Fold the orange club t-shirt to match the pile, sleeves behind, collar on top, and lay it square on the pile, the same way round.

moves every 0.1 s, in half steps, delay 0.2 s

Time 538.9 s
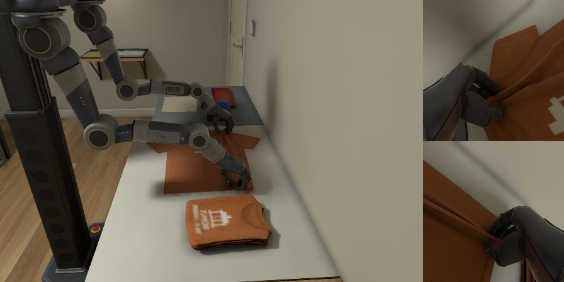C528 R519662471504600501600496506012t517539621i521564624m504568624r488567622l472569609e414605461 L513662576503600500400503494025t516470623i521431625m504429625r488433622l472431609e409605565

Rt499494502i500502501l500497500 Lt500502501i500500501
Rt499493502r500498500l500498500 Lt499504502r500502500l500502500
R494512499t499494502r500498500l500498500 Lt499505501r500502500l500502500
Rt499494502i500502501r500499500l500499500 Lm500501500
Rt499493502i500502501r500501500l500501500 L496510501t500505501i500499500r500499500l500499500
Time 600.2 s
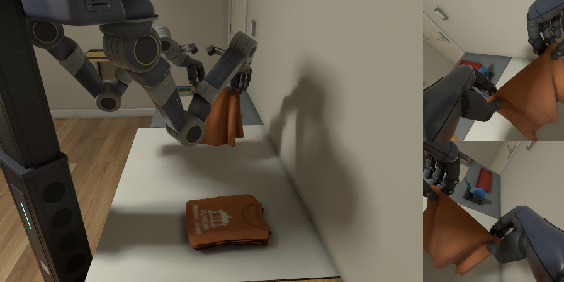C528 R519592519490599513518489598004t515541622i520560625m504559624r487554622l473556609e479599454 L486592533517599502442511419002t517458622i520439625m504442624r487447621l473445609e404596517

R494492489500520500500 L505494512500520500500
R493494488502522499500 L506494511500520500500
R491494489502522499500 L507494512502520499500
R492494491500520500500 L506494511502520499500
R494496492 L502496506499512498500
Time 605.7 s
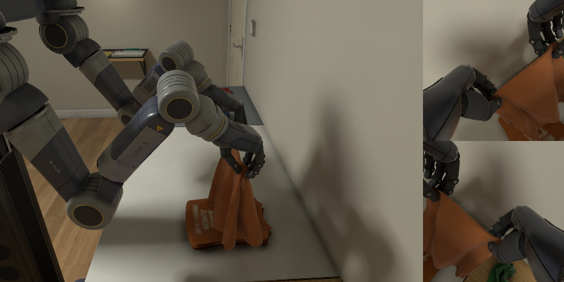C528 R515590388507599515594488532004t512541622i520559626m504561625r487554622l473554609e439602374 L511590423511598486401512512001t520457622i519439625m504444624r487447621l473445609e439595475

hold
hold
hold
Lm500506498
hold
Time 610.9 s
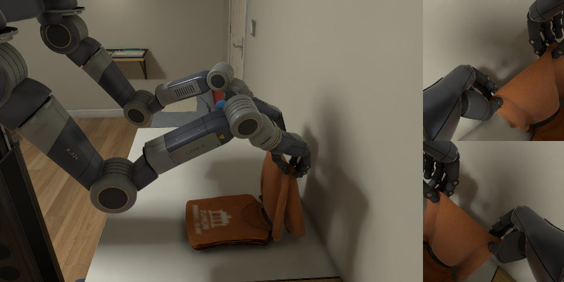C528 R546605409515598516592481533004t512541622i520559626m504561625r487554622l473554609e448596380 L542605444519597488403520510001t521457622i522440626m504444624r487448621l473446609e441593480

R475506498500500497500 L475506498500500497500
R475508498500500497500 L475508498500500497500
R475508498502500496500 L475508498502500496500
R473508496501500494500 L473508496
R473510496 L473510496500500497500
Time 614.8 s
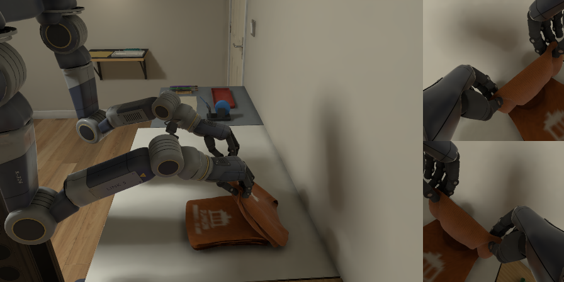C528 R514619405531593519587465533004t511541622i519559626m504561626r487554622l473554609e407609371 L510618440535593490407536511000t521457622i522439626m504444624r487448621l473446609e402609478

R475516498499500496500 L475518498
R475516498502500496500 L475518498500500497500
R476518496502500496500 L476518496499500496500
R476518496 L477518498501500494500
R476518496500500497500 L477518498
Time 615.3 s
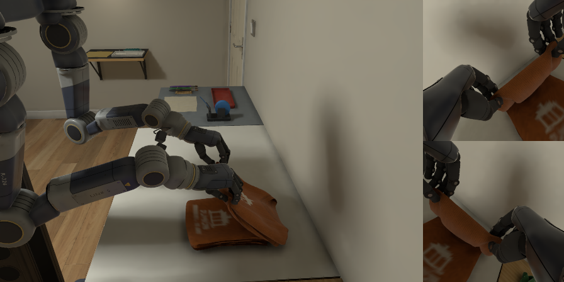C528 R508623404534592519586461533004t511542622i519559626m504561626r487554622l473554609e397609369 L504623440538592490408539511000t521457622i522439626m504444624r487448621l473446609e393609477

R477518498501500494500 L477518498500500497500
R477520498 L477520498499500496500
R477520498500500497500 L477520498
R477522498500500497500 L477520498502500496500
R479522499502500496500 L477522498
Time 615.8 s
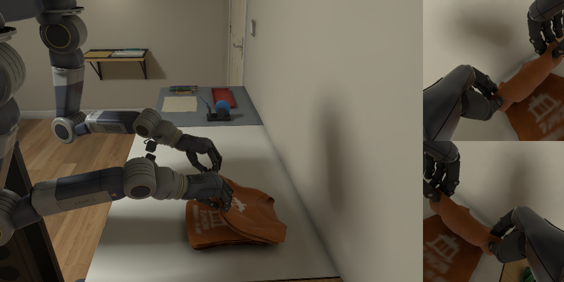C528 R503629403537591519585459533004t511542622i519559626m504561626r487554622l473554609e389607367 L498629439541591490410542511000t521457622i522439626m504444624r487448621l473446609e384609477

R480522498502500496500 L479524497500500497500
R482520497500500497500 L482522500499500496500
R487512497 L489512499
R494504499
hold
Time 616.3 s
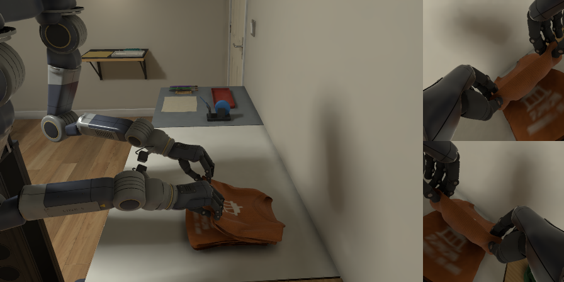C528 R498635403539590520584456533004t511542622i519559626m504561626r487554622l473554609e382605365 L493635438544589491411545511000t521457622i522439626m504444624r487448621l473446609e376607476

hold
hold
hold
hold
hold
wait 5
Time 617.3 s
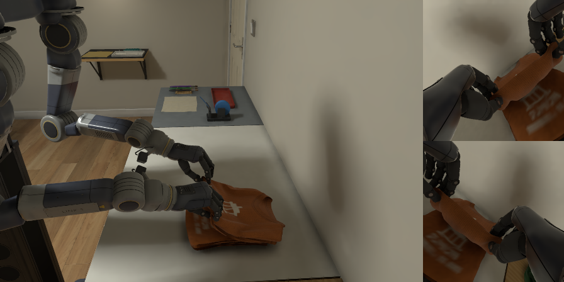C528 R498635403539590520584456533004t511542622i519559626m504561626r487554622l473554609e381605364 L494635438544589491411545511000t521457622i522439626m504444624r487448621l473446609e376607476

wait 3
Le496498493
hold
L496500501e495500488
Le494500487
R494500499500502497500 L496500501502500499500
R489506499499502496500 L489508499
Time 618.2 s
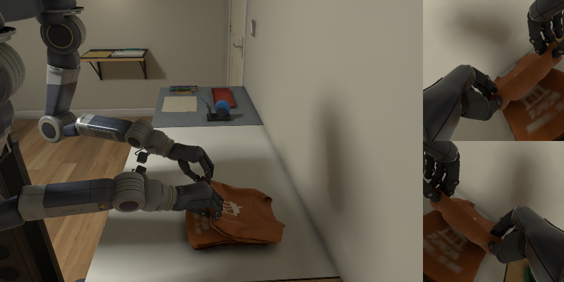C528 R498635403539590520584456533004t511542622i519559626m504561626r487554622l473554609e381605364 L493635438544590491411544511000t521457622i522439626m504444624r487448621l473446609e375607474

R484512500499500496500 L483514498500502497500
R484514500501500494500 L483516498
R485516497 L483516498500500497500e478490482
R486516499502500496500 L486516499502500496500e478490477
R486516499 L486516499501500494500
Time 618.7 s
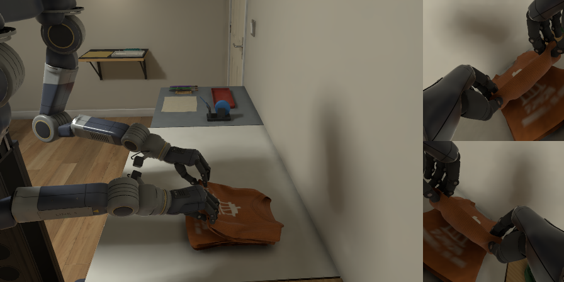C528 R495638403543588519582453532004t511542622i519559626m504561626r487554622l473554609e378604363 L490638438545589491412546512000t521457622i522439626m504444624r487448621l473446609e371606472

R487516497500500497500 L486516499
R487514497501500494500 L486516499500500497500
R486516499 L487516500502500496500
R486518499500500497500 L487516497
R489516499500500497500 L487516497499500496500
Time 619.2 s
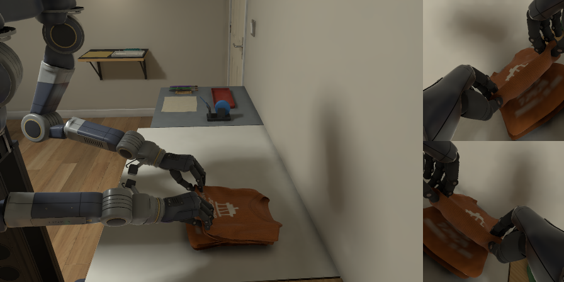C528 R492642402546587520581450532004t511542622i519559626m504561626r487553622l473554609e375602359 L487642437548587492414549512000t521457622i522439626m504444625r487448621l473446609e366603467

R489518499499500496500 L487518497499500496500
R487518497501500494500 L489518499502500496500
R487518497 L489516499502500496500
R489516499500500497500 L489518499499500496500
R490516500502502496500 L489518499499500496500
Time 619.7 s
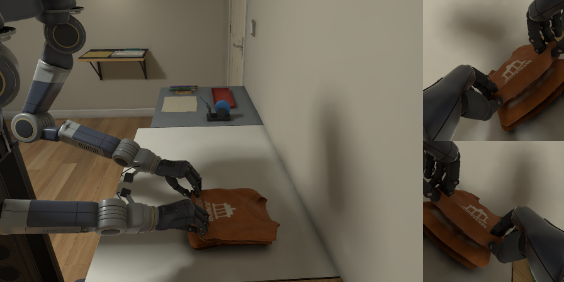C528 R489647402548585520579447532004t511542622i518559626m504561626r487553622l473554609e374600354 L485647437551585492415552513000t521457622i522439626m504444625r487448621l473446609e363601461

R490518500502502496500 L490518500
R492516499500500497500 L492514499500500497500
L494508499
hold
hold
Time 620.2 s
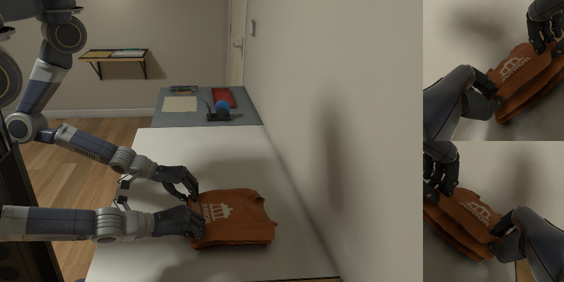C528 R487651401551583521577445531004t511541622i518559626m504561626r487553622l473554609e375599349 L483651436554584492417555512000t521457622i522439626m504444625r487448621l473446609e361598455

R494502499
R493502498498498504500t506519492i502485494m501492496r500501500l500502500 L496500501500498503500t497483492i498516494m500505498r500498500l500498500
R494502499t505502499i502496498m500498499r500507500l500507500 L496498501501498504500t495499499i499506498m500498500r500492500l500494500
R494500499498500504500t504492502i501501500m500500499r500508500 L497498500t494509502i499501499m500496500r500492500
R496498501t503484502i500508500m500507500r501509500l500508500 L497498500500500503500t494517502i500493499m500489500r500487500l499488500
R496496501t502488502i500504500m500503500r500505500l500506500 L496496501t495511502i500497500m500495501r500495500l500494500
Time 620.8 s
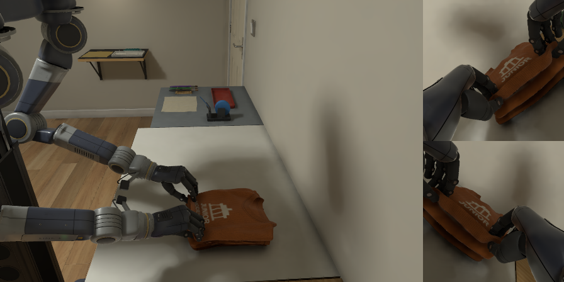C528 R487651401550584521578446532005t513541622i521560626m504562626r487556622l473557609e375599349 L482651436553584493417554512002t521458622i521439626m504443625r487445621l473443609e361598454

R496498501500498503500t501481501i500511499m500509500r500509500l500512500 Lt496519501i500490500m500490501r500490500l500489500
R496498501t500489501i500503500m500502500r500505500l500506500 L496498501500500503500t497514501i500497500m500497500r500496500l500495500
R497496500500500503500t499491500i500508500m500508500r500510500l500510500 Lt499514500i500491500m500491500r500490500l500490500
R497496500t499499500i500503500m500504500r500505500l500505500 L498496501500500503500t501500500i500498500m500498500r500497500l500497500
R497496503t500495500i500508500m500508500r500509500l500509500 L496496501t502504500i500492500m500492500r500492500l500491500
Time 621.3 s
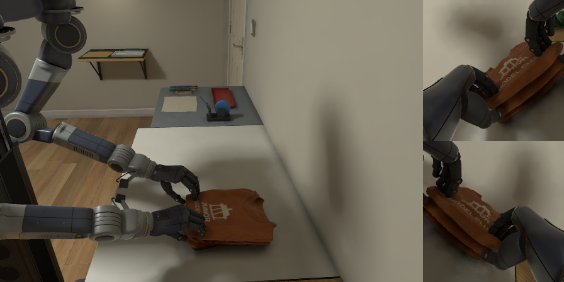C528 R486650401548585520579448533034t516521625i521570625m504570625r487568622l472571609e373599350 L481650436552585492415552512033t513479625i521431625m504431626r487431621l472429609e360598456

R496496501500500503500t500499500i500503500m500503500r500503500l500503500 L496496501t502500500i500497500m500497500r500497500l500496500
R497496500t500493500i500508500m500508500r500508500l500506500 L496496498500500503500t501507500i500491500m500491500r500491500l500491500
R497496500500500503500t500498500i500503500m500503500r500503500l500502500 L497494500t500502500i500497500m500497500r500497500l500498500
R497494500498500504500t500493500i500507500m500507500r500507500l500506500 L497494500500500503500t500506500i500493500m500493500r500493500l501495500
R496492501498500504500t500497500i500502500m500502500r500503500l500503500 L496494501498500504500t500503500i500498500m500497500r500498500l501498500
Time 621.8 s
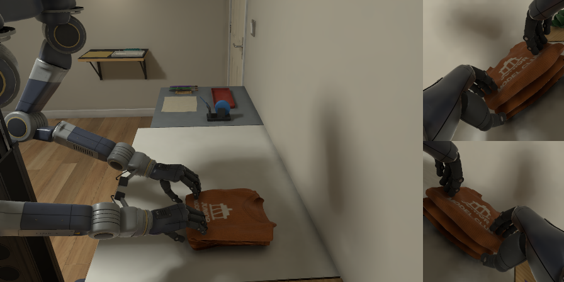C528 R485650401546586520580450532047t515516625i521578626m504578625r487578622l472580609e372599352 L481650436550586492414550512047t515484625i521422626m504422626r487422622l472419610e360598458

R497490503501500504500t500495500i500504500m500504500r500505500l501502500 L497490503499500506500t500505500i500495500m500495500r500496500l500495500
R497486500499500506500l500503500 L498486504499500506500
R500478500498500507500r500502500 L498480504499500508500
R499474498499500508500 L498474501499500508500l500499499e510512541
R499470498500500510500 L500468503499500508500l500498499e512510537
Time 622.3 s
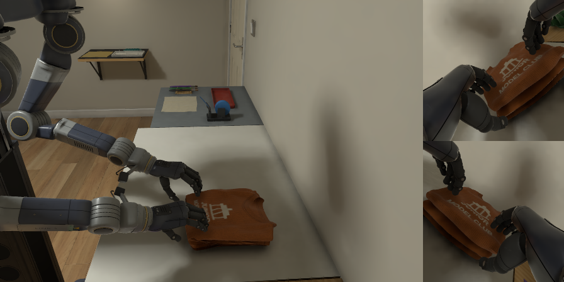C528 R484647401543588519582453533061t515509625i521585626m504585625r487586622l473586610e370599356 L480647436546588492412547511061t515491625i521415626m504415626r487415622l472412610e360599462

R499466498499500511500 L498466504499500511500
R497464497498500510500 L497466503499500511500l500498499
R498466494498500510500t500497500i500504500m500504500r500503500l500503499 L497468503498500510500t500503500i500497500m500497500r500496500l500496499
R498468494499500511500 L497468505498500510500
R498468494500500510500t500496500i500504500m500504500r500504500l500503499 L494468505500500510500t500505500i500496500m500496500r501495500l499494498
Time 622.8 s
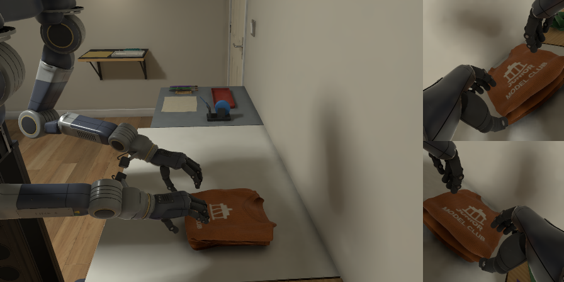C528 R484639400534592518586461533062t515508625i521585626m504585625r487586622l472588609e369599363 L479639437537592491408538511063t515492625i521414626m504414626r487415622l473414610e363602471

R496468493499500508500t500496500i500504500m500504500r500504500l500503499 L494468508500500510500t500504500i500496500m500496500r501496500l499496498
R495468488498500510500t500495500i500504500m500504500r500505500l500504499 L492466509499500508500t500505500i500496500m500495500r500496500l500495498
R494466487498500510500t500495500i500505500m500505500r500505500l500504498 L492466512498500510500t500505500i500496500m500495500r500496500l500495498
R493466485499500508500t500495500i500504500m500505500r500504500l500504498 L490468513498500510500t500505500i500495500m500495500r500495500l499494497
R492466484499500508500t500495500i500505500m500505500r500504500l500505498 L490466516499500508500t500504500i500495500m500495500r500495500l499494498
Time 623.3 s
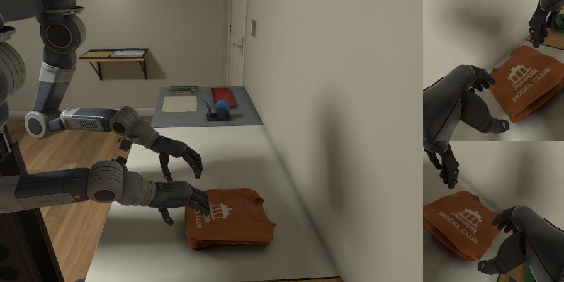C528 R483631398525595517589470533074t515502625i521592626m504592625r487592622l472594608e372601365 L478631439529595490405530510075t515498625i521408626m504408626r488408622l473409608e366603473

R493464482499500511500t500495500i500505500m500505500r500505500l500506497 L488464517500500510500t500505500i500495500m500495500r500495500l499494497
R492464481499500511500t500495500i500505500m500505500r500505500l500506497 L485464520499500511500t500505500i499496500m500496500r500495500l500494497
R492464478499500508500t500496500i500504500m500505500r500505500l499505497 L487464521498500510500t500505499i499496499m500495499r500495500l500496498
R490464475498500510500t500496499i500503499m500504500r500504500l499506497 L485464523498500510500i500497499r500496500l500497499
R490462475499500511500t500496499i500503499m500504500r500505500l499506497 L482464522499500511500t500504499i500496499m500495500r500495500l500497498
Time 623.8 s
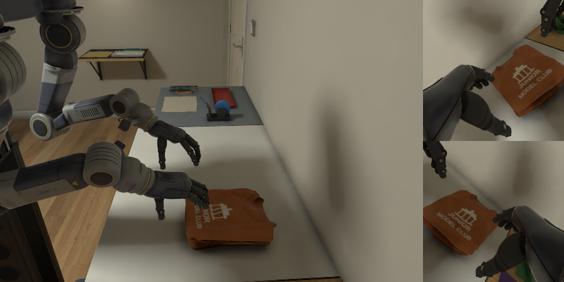C528 R481621393517597516592479534092t515494625i521601626m504600626r487600622l473597606e377603367 L475621443520597488403521510092t515507625i521400626m504400626r488400622l472400605e369605473

R491462474499500511500t500496499m500504500 L483462524500500510500i500496499
R490464475499500508500i500505499 L485464523499500508500
R493476485499500506500l500501499 L490476513499500506500
R496492495
L497500500
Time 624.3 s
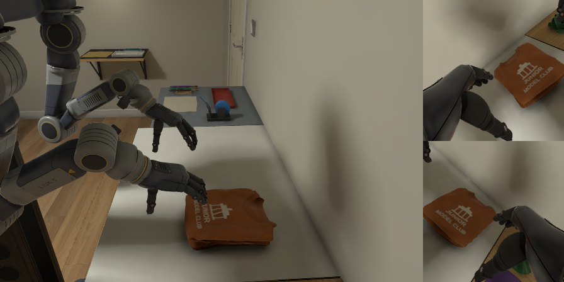C528 R478612386508599515593487533096t515488623i521605625m504606626r487607622l472604603e386607370 L470612449511599487401513510096t515512623i521394624m504394625r487393622l473399604e375607474

hold
hold
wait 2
L498500501
hold
hold
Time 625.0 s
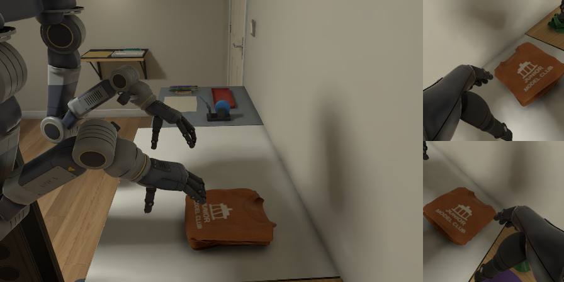C528 R478611385507599515594489534096t515488623i521606624m504606626r487607622l473601604e388607370 L470611450510599487401512510096t515512623i521394624m504394625r487393622l473399604e377607474

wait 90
R520504499494488499500t500507502i500487502m500492500r500493500l500493504 L518506506504512502500t500489501i500512501m500507500r500508500l500507504
R542510497490474498500t500511502i500483502m500488500r500488500l500489505 L537512514508524501500t500484501i500516501m500512500r500512500l500511505
R553514498490470498500t500511501i500486501m500489500r500489500l500488504 L548514517510530500500t500486501i500514501m500511500r500511500l500512504
R551514497490472498500t500511500i500490500m500489500r500489500l500488501 L547514516510530500500t500488500i500512500m500512500r500511500l500512501
R547514498492472496500t500509500i500490500m500488500r500489500l500495500 L541514515509528498500t500488500i500512500m500512500r500512500l500505500
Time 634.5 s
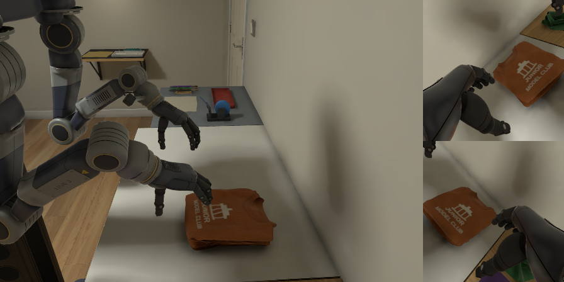C528 R484612385506599511589490545083t515496625i521591626m504597626r487597622l473592608e395609371 L475613452508599490403510522079t515499624i521408625m504403625r488403622l473409608e382608474

R544514497492472496500t500510500i500490500m500488500r500489500l500496500 L537514516509526498500t500490500i500510500m500512500r500511500l499504500
R542514497492474494500t500510500i500496500m500490500r500490500l500497500 L537514516509526498500t500496500i500505500m500506500r500510500l499502500
R542516497493474495500t500509500i500497500r500495500l500497500 L538514515507526496500t500497500m500505500r500505500
R542516497493474495500t500500499i500497499m500498499r500496500 L537516514507526496500t500499500i500502500m500501500r500503500l500501500
R540516498493474495500t501509499i500492499m500496499 L534518513506526498500t501492499i500505499m500503499
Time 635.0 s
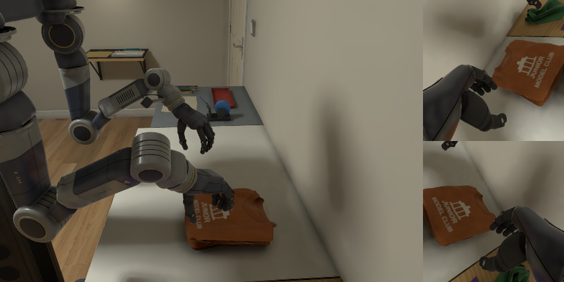C528 R497617384507600505573491567053t515512625i521579626m504580626r487581622l473581609e412609373 L487617456508600497412508547051t515486625i521422625m504419626r488420622l472419609e396609477

R539518497495474497500t500501500i500499500m500499500 L533518512506526498500t500499500i500501500m500501500
R536518496495476497500t500510499i500497500m500497500 L531518513506526498500i500498500m500502500
R534518498495476497500t500498500i500504500m500501500 L531518513504524499500
R534518498496476495500 L530518511503524497500
R533518496497476497500 L527520511503524497500
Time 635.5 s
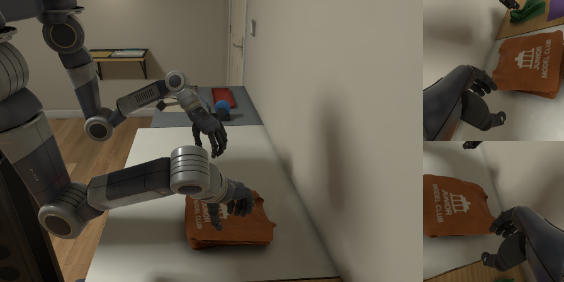C528 R508622383509600502554494584040t515520624i521574625m504576625r487578622l473580609e425607373 L497622460509600501427506568046t515483624i521423625m504422625r488421622l472420609e407608481

R533520496496476498500 L527520511503524497500
R533520496497476500500 L526520510503524500500
R532520497497474500500 L526522510503526500500
R530522496499474498500 L529522510503526500500
R532524495497474500500 L529524510503526500500
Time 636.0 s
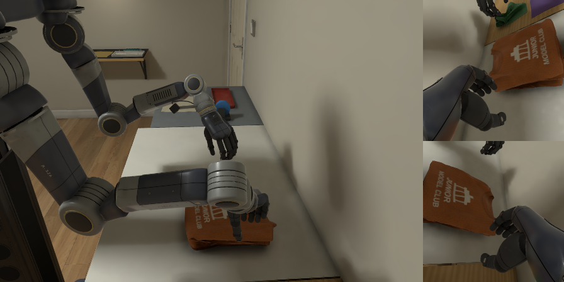C528 R518628382510600501533496594047t515516624i521578625m504578625r487578622l473580609e437603371 L505628463510600501445504583046t515484625i521422625m504422625r488421622l472420609e416605485

R533524496496472498500 L526524510502528499500
R532524497496472498500 L526524510502528499500
R529526497499476498500 L525526508503526500500
R526526497499478498500 L522526508503524500500
R520524496497480500500 L518526506502520499500
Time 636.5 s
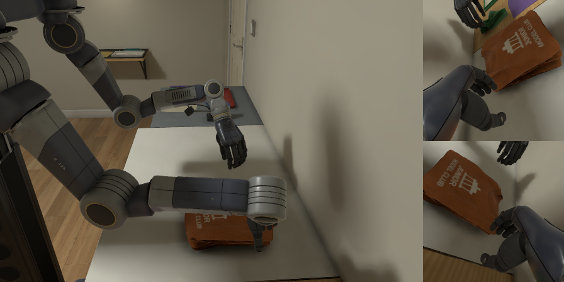C528 R528635381510600501507498600047t515516624i521578625m504578625r487578622l473580609e449595368 L514635465510600501468502595046t515484625i521422625m504422625r488421622l472420609e428600489

R516524497497482500500 L515526506502516499500
R512526498499488498500 L511526504502512499500
R507526499499494498500 L504526502502508499500
R501524502499496498500 L500526500
R498524501 L498526501
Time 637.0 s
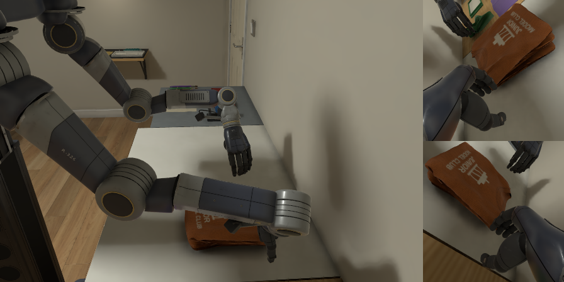C528 R533643380510600501492500600047t515516624i521578625m504578625r487578622l473580609e459587365 L519643467510600501484501599046t515484625i521422625m504422625r488421622l472420609e436595491

R496526501 L497524500
R497526500 L497526500
R497526500 L497526500
R498526501 L497526500
R498524501 L497526497
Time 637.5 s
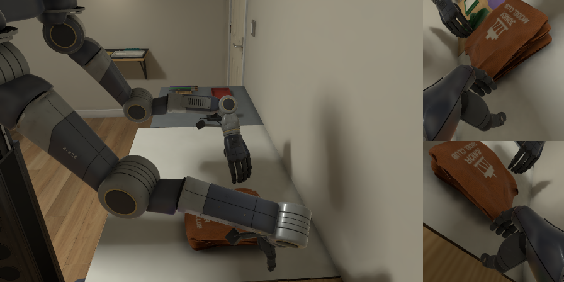C528 R533650380510599501491500600047t515516624i521578625m504578625r487578622l473580609e460586364 L519651467510599501485500599046t515484625i521422625m504422625r488421622l472420609e437595490

R498522501 L497524497
R496514501 L499514498
hold
hold
hold
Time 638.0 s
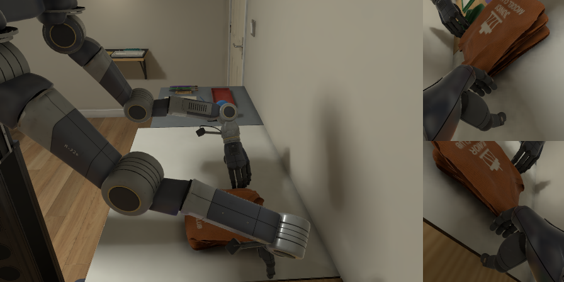C528 R534656380510599501491500600047t515516624i521578625m504578625r487578622l473580609e463583364 L519656466510599501485500599046t515484625i521422625m504422625r488421622l472420609e438594489

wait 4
R496496501
R494496505 L497498497
R495498509 L499498493
R495498509 L498498491
R495498509 L498498491
R495498509 L498498491
